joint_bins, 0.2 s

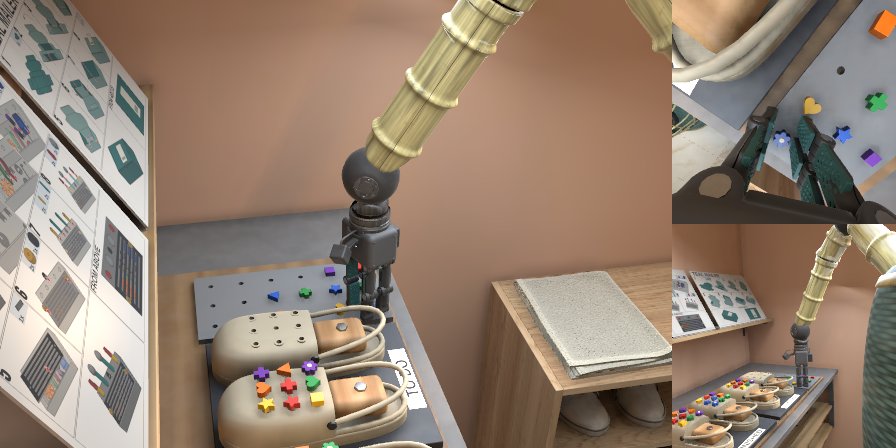R joints 142 16 -11 111 -11 -29 -45, 663 -416 44, 0 0 -100, 59 -81 0, 28. Torso joints 606. Camera 657 692 870, 4 -85 -52, -100 -5 0

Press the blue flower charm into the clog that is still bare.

128 128 128 128 128 128 128 32 128
